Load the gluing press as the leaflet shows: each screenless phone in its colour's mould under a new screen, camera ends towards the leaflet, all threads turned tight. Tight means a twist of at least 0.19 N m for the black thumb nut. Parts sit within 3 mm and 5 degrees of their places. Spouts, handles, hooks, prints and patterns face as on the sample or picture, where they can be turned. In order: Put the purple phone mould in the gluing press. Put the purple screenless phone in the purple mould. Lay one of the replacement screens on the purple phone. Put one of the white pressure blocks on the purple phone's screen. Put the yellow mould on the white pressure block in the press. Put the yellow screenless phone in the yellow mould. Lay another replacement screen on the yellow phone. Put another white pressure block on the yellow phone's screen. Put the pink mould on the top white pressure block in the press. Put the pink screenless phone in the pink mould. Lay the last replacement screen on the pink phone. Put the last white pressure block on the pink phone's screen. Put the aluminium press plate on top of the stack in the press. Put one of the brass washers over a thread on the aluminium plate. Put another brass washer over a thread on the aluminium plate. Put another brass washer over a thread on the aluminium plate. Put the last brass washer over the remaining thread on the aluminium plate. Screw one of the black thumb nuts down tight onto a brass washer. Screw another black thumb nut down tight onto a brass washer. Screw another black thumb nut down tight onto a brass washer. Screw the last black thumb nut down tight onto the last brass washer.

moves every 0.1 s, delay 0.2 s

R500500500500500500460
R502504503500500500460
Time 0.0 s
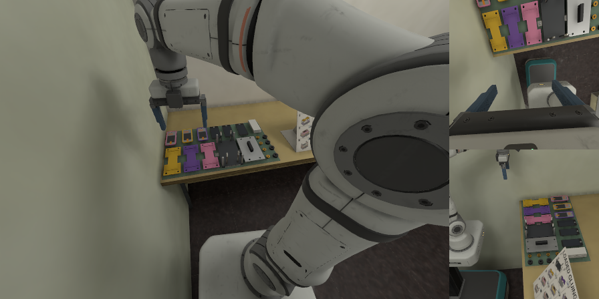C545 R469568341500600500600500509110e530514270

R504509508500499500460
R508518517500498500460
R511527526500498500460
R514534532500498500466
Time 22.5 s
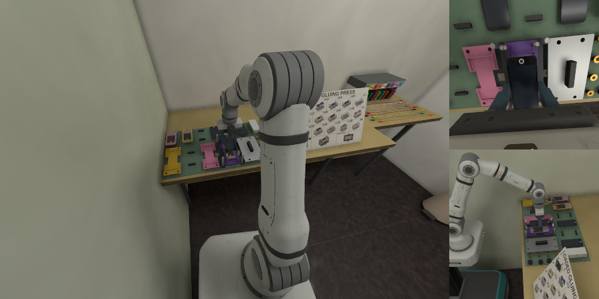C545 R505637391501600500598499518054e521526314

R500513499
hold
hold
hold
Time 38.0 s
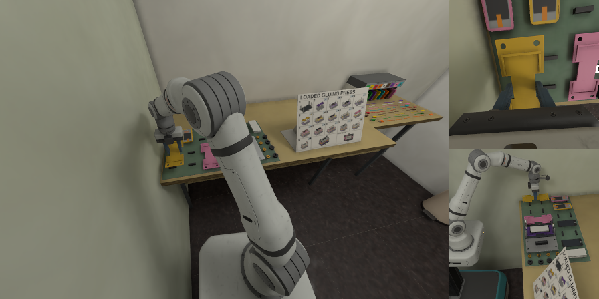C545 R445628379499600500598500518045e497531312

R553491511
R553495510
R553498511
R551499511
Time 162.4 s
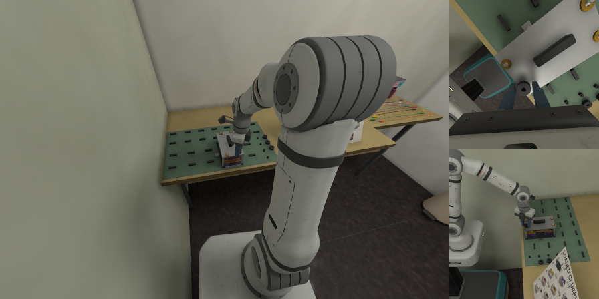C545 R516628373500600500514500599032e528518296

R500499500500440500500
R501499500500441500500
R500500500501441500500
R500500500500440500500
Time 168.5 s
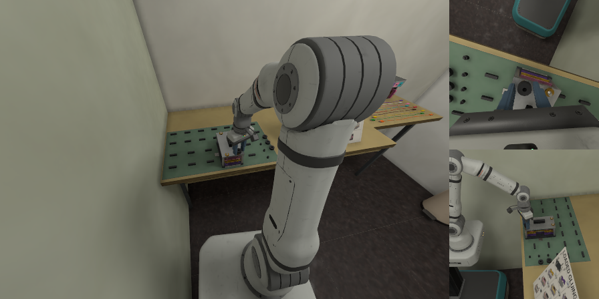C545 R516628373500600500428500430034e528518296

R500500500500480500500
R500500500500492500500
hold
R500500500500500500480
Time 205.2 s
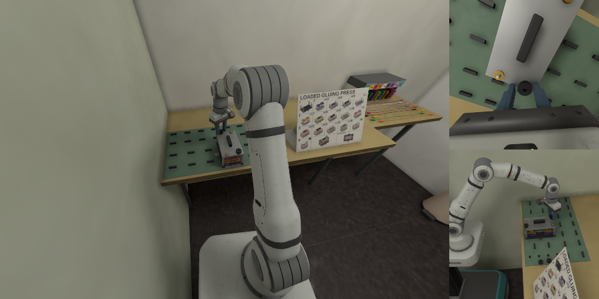C545 R495629409500600500422500437034e516534326

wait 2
R500491500500500500503
R502483500
R509482500500499500500
R518488500500495500500
R529494500500480500500
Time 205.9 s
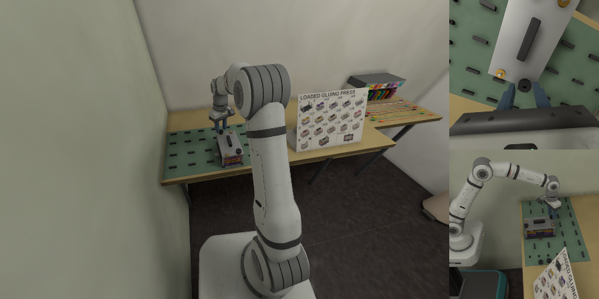C545 R496624409500600500423500437037e517533324

R538497500500463500500
R544499500500451500500
R547500500500446500500
R548500500500444500500
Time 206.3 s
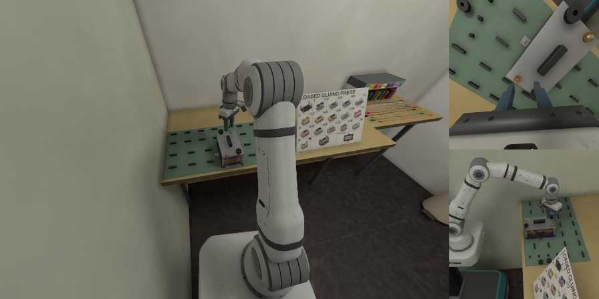C545 R510622409500600500457500410037e523531323

R548500500501444500500
R548501501501444500500
R548501501500444499500
R548504501500444499500
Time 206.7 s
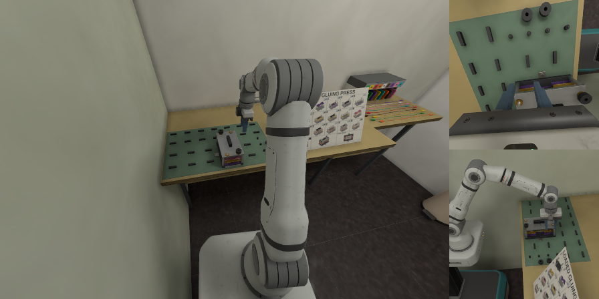C545 R529623409499600500532501405037e531530322

R548508500500444499500
R548514500500444499500
R547520500500447499500
R540530501500461500500
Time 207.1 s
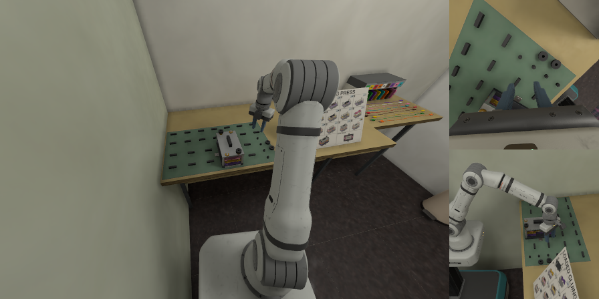C545 R549626409500600500589500455037e538531324

R531537500500478500500
R518536500500491499500
R508527500500497499500
R502514500
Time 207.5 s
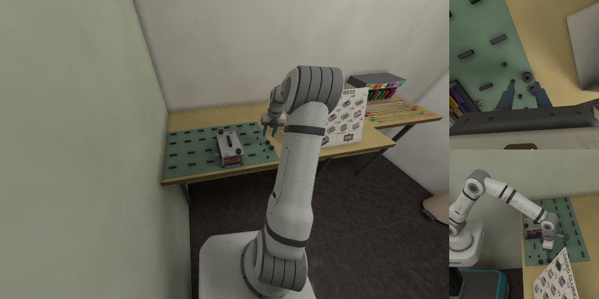C545 R562639409500600499600500492037e544536329

hold
R500500500
hold
hold
R500504500
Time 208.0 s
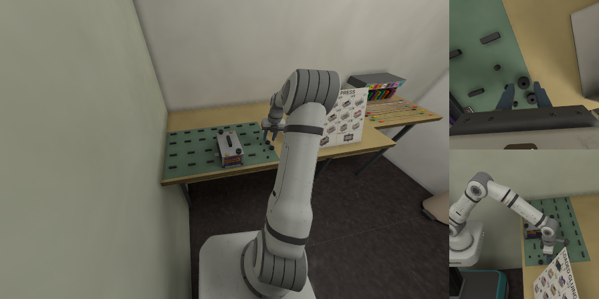C545 R563643409500600499600500492037e545537331

R499509500
R499513500
R500513499
R500511499
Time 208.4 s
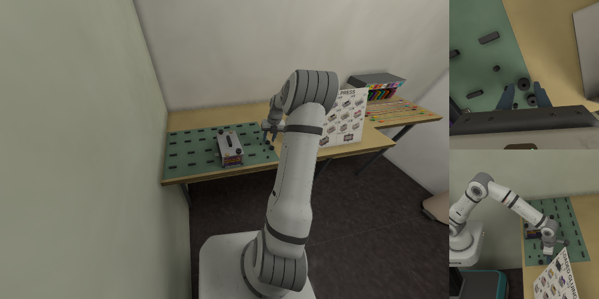C545 R562646409500600500600500492037e545538332

R500507500
R500503500
hold
hold
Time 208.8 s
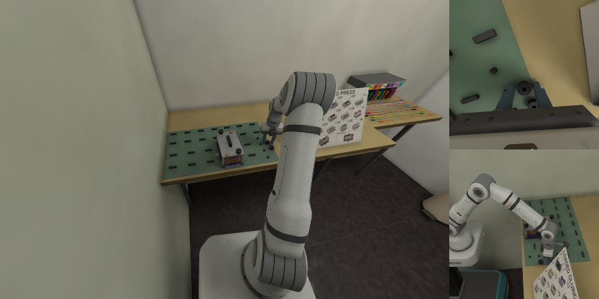C545 R562649409500600499600500492037e545539333

hold
R500500500500500500477
hold
hold
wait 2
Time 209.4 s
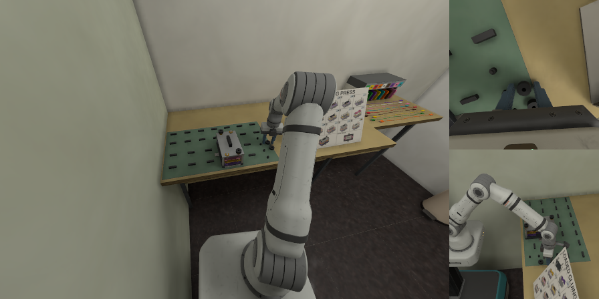C545 R563649409500600499600500492029e546539333

hold
R500498500
R499490500
R498479500
R493465500
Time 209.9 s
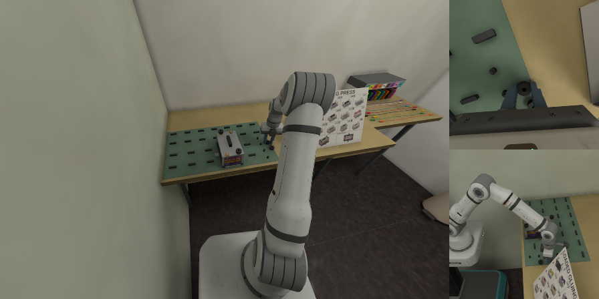C545 R562649409500600499600500492026e545539332

R488456500500496500500
R480456500500477500500
R474464500500457500500
R471475501500446500500
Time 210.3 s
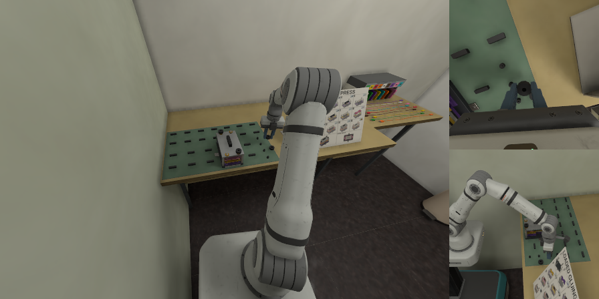C545 R559634409500600500600500496026e542534326

R471482502500444500500
R472488501500444501500
R471491501500444501500
R471495501500443500500
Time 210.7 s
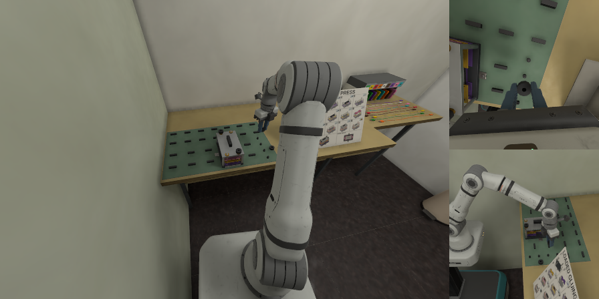C545 R546624410500600500569500572026e537531324

R471497501501443500500
R471499501500443500500
R471499501500444500500
R471500501500444500500
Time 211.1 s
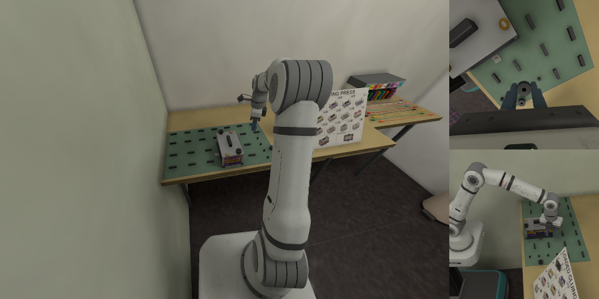C545 R536623410500600500507500600026e533531323

R471500501500444500500
R472500501500443500500
R472500501501443501500
R471501501500443501500
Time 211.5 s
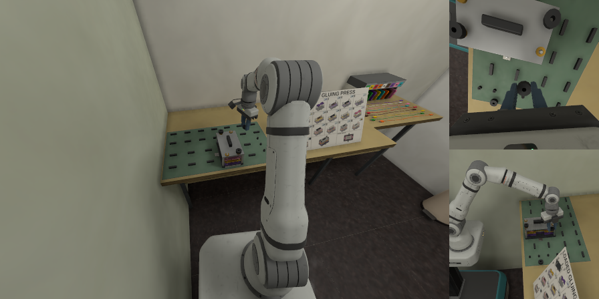C545 R524623411501600500435501576026e528531324

R472502501500447500500
R475505501500462500500
R480506500500480500500
R488504500
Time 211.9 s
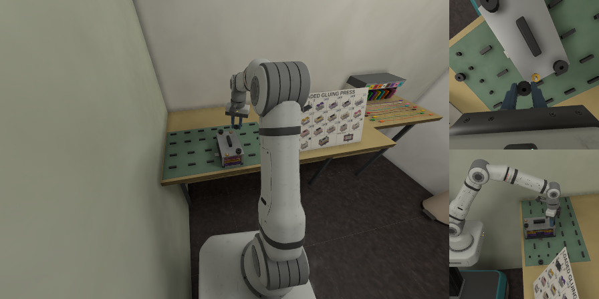C545 R512624412500600500400500505026e524532325

hold
hold
hold
hold
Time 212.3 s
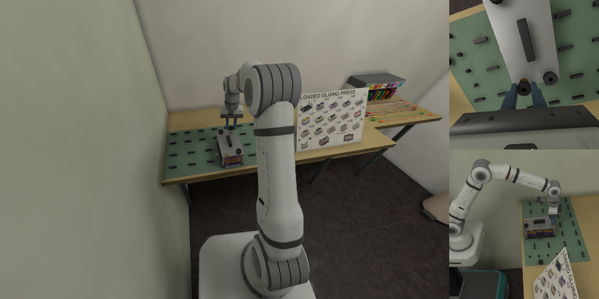C545 R508625412500600500400500500026e522533326

R500503500
R500506500500499500500
R500507500
R500506500
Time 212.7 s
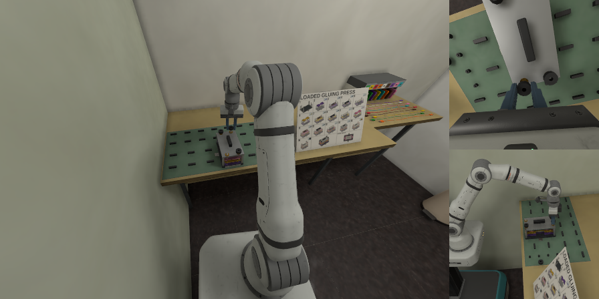C545 R508626412500600500400500500026e522533326

hold
R500503500
hold
hold
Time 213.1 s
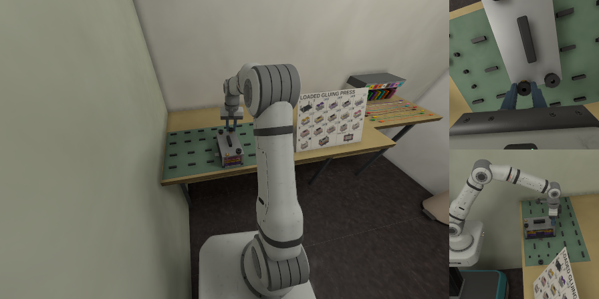C545 R508628412500600500400500499026e522534327

R500500500501524500500
R500500500501547500500
R500500500500559500500
R500500500500559500500
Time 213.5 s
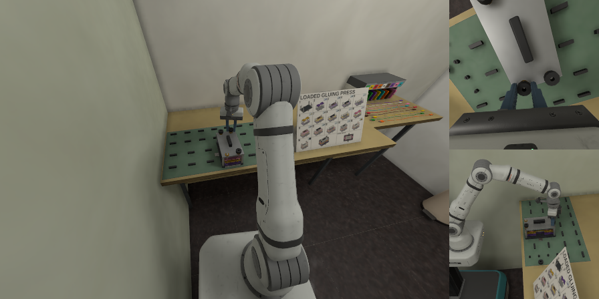C545 R508628412500600500404500529026e522534326

R500500500500560500500
R500500500500560500500
R500500500500560500500
R500500500500559500500
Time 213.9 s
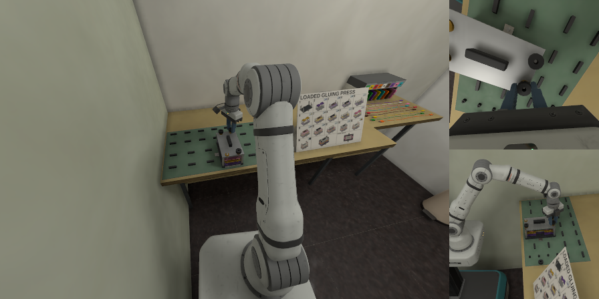C545 R508628412500600500457500590025e522534326

R500500500500559500500
R501500500500560500500
R501500500500560501500
R500500500500560500500
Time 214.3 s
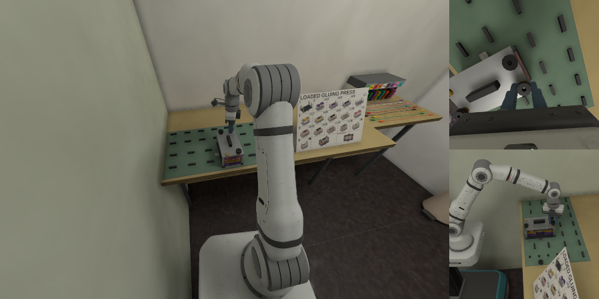C545 R508628412501600500538500593025e522534326

R500500500500560500500
R500500500500560500500
R500500500500560500500
R500500500500560500500
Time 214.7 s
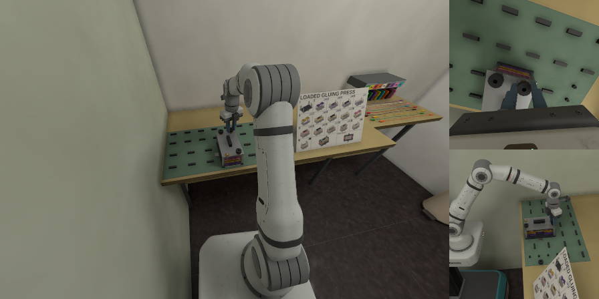C545 R508628412500600500594500534025e522534326

R500500500500559500500
R500500500500559501500
R500500500500560501500
R500499500500560500500
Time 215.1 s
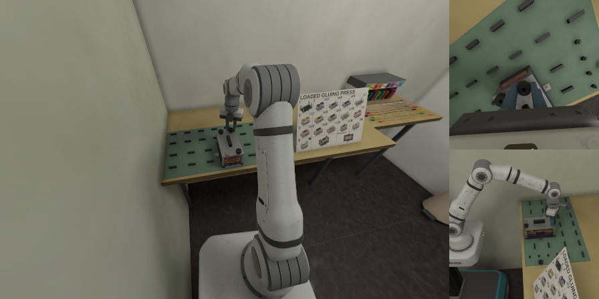C545 R509628412500600500589500454025e522534327

R500499500500560501500
R500499500500560501500
R500499500500560500500
R500499500500560500500
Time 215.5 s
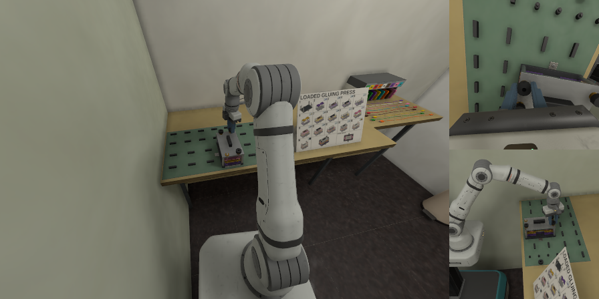C545 R509628412500600500525500403025e522534327

R500499500500560500500
R500499500500560500500
R500499500500560500500
R500499500500557500500
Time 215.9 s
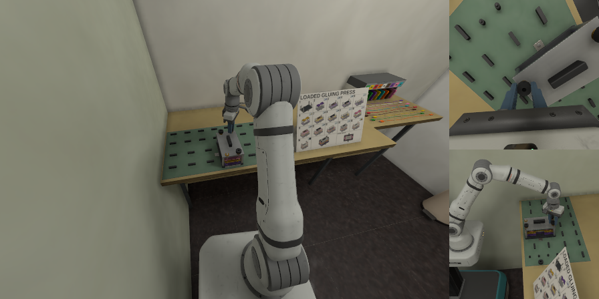C545 R509628412500600500445500416025e522534326

R500499500500544500500
R500499500500529500510
R500499500500514500507
hold
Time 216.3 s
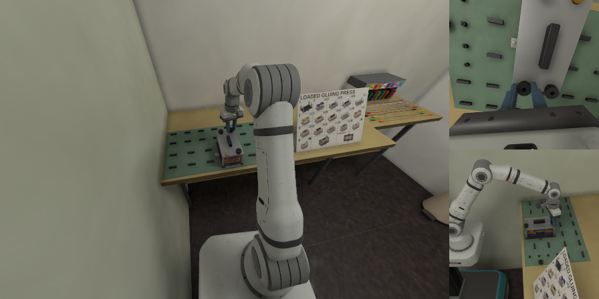C545 R509628412500600500406500465025e522534326

R500500500
hold
hold
hold
hold
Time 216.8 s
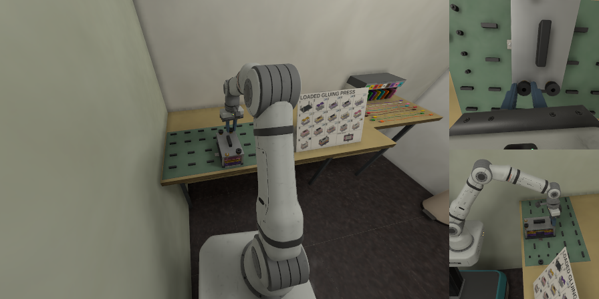C545 R508628412500600500405500469029e522534326

hold
hold
R500500500500477500500
R500499500500454500500
R500499500500441500500
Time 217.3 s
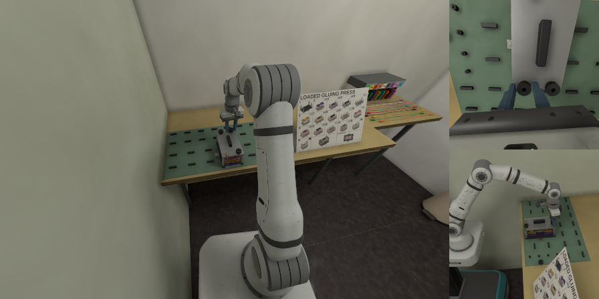C545 R508628412500600500409500459032e522534327

R500500500500441500500
R500500500500440500500
R500500500500440500500
R500500500500440500500
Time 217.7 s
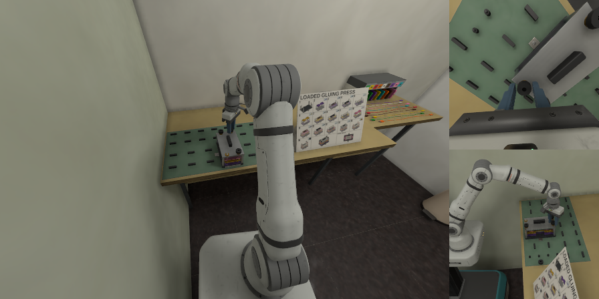C545 R508628412500600500468500405032e522534327

R500500499500440500500
R500500500500440500500
R500499500500441500500
R500499500500441500500
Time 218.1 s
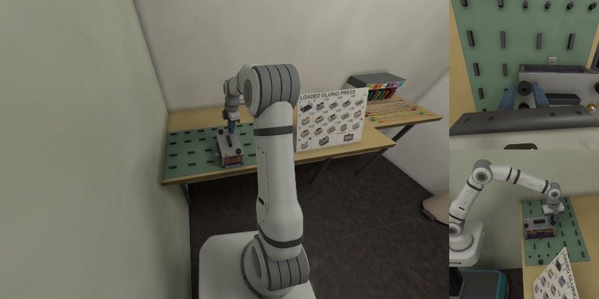C545 R508628412500600500549500413032e522534327

R501500499500440500500
R501500499500440500500
R500500500500440500500
R500499500500440500500
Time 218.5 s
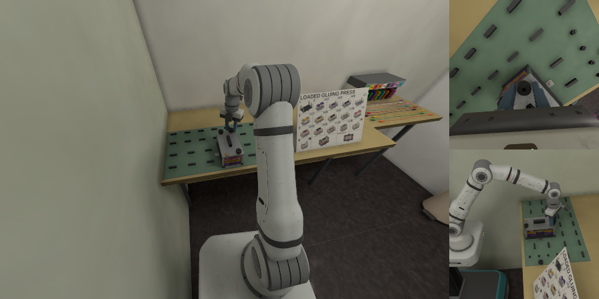C545 R509628412500600500597500477032e522534326

R500500500500440500500
R500500500500440500500
R500500500500440500500
R500500500500441500500
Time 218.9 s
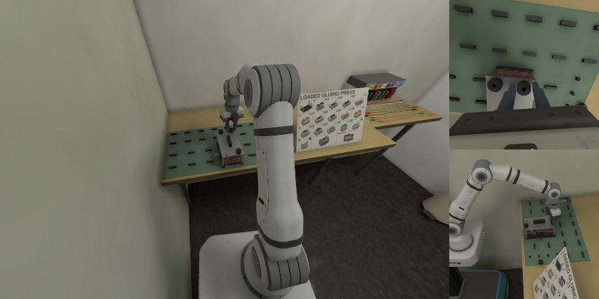C545 R509628412500600500582500557032e522534327

R500500500501441500500
R500500500501440500500
R500499500500440500500
R500499500500440500500
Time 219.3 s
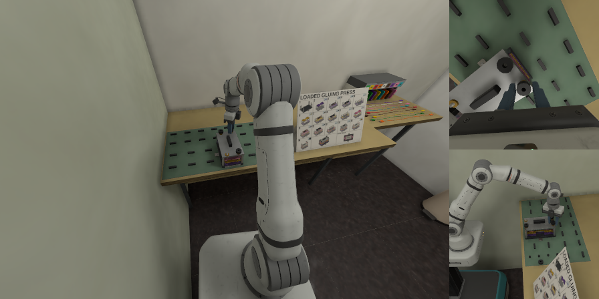C545 R509628412500600500503500600032e522534326

R500500500500440500500
R500500499500440500500
R500500499500440500500
R500500500501440500500
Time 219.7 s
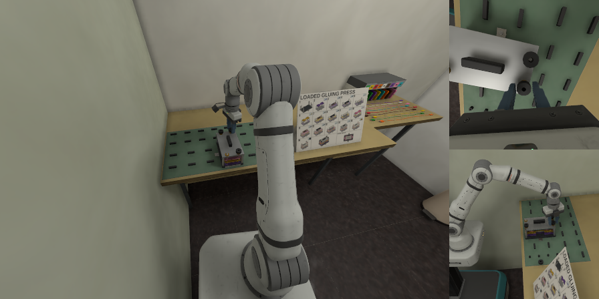C545 R509628412500600500436500576032e522534327

R500500500501443500500
R500499500500456500500
R500499500500472500500
R500500500500487500500
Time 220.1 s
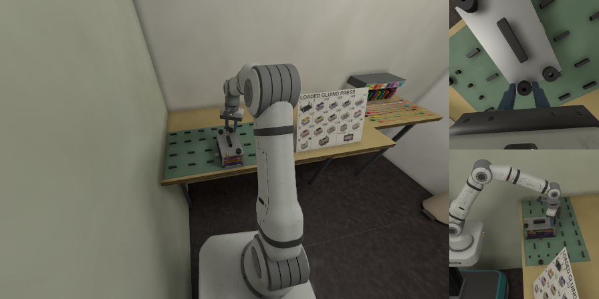C545 R509628412500600500401500511032e522534327

hold
hold
R500500500500500500482
hold
hold
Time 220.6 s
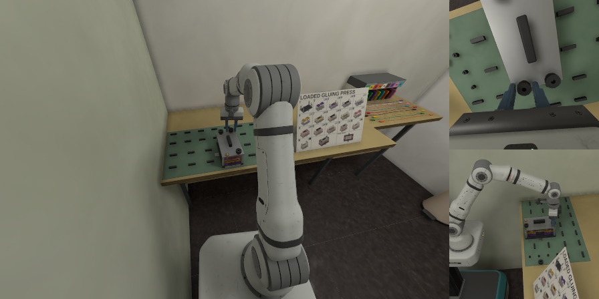C545 R509628412500600500400500499032e522534327

hold
hold
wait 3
R500500500500523500500
R500500500500547500500
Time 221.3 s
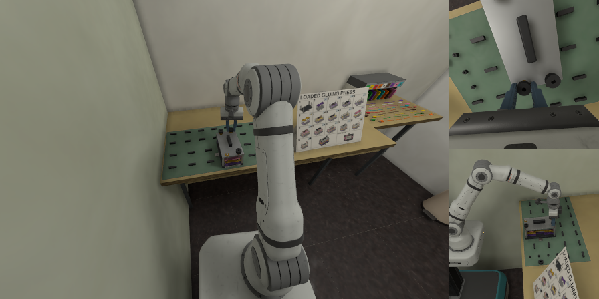C545 R508628412500600500400500499026e522534327

R500500500500559500500
R500500500500559500500
R500500500500560500500
R500500500500560500500
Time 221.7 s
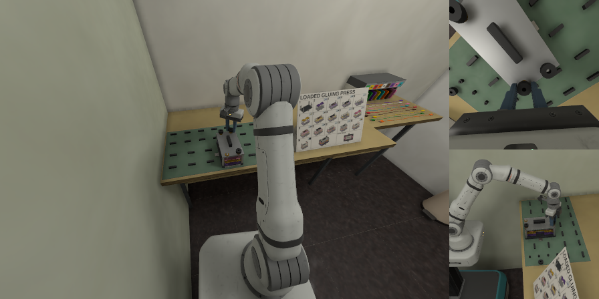C545 R509628412500600500424500565026e522534327

R500500500500560500500
R500500500500560500500
R500500500500560500500
R500500500500560500500
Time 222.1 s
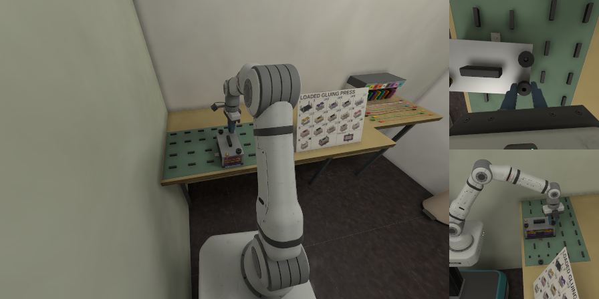C545 R509628412500600500487500599026e522534327

R500500500500560500500
R500500500500560500500
R500500500500559500500
R500500500500559500500
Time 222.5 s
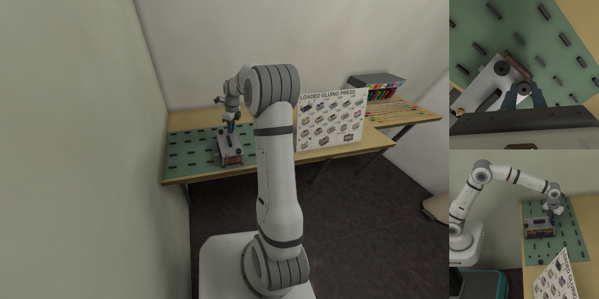C545 R509628412501600500573500569026e522534327

R500499500500560500500
R500499500500560500500
R500499500500560500500
R500499500500560500500
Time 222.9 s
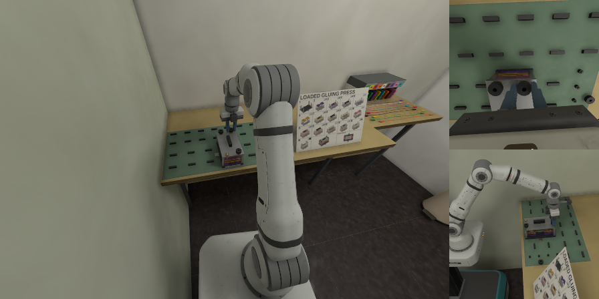C545 R508628412501600500600499493026e522534327

R500499500500560500500
R500499500500560500500
R500499500500560500500
R500499500500560500500
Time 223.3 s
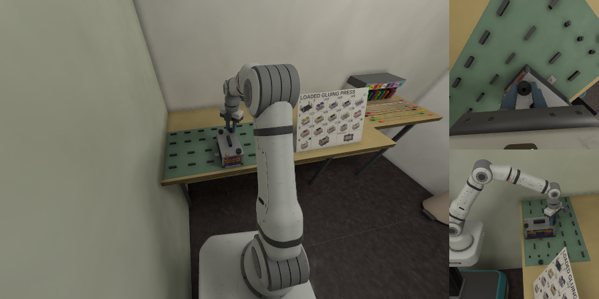C545 R508628412500600500570499428026e522534327

R500499500500560500500
R500499500500560500500
R500499500500560500500
R500499500500560500500
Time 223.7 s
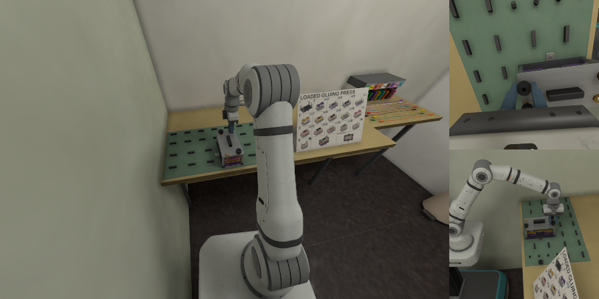C545 R508628412500600500493500400026e522534327

R500499500500559500500
R500499500500557500500
R500499500500544500500
R500499500500528500510
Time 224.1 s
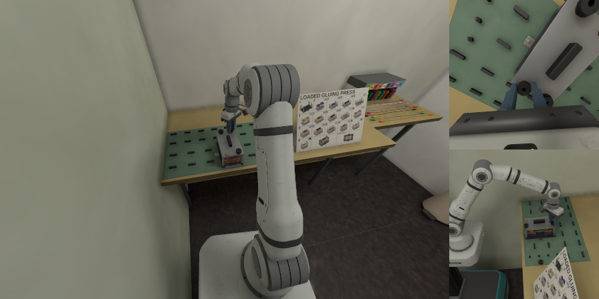C545 R508628412500600500422500437026e522534327

R500499500500514500506
hold
hold
hold
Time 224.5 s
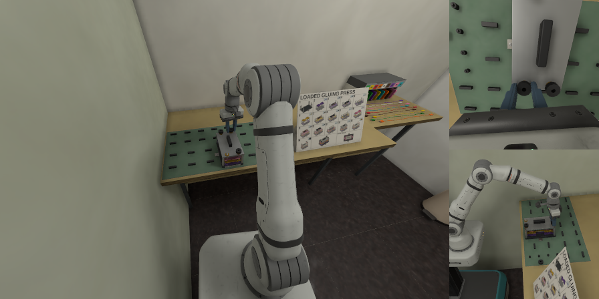C545 R508628412500600500405500469026e522534327

hold
hold
hold
R500500500500477500500
R500500500500453500500
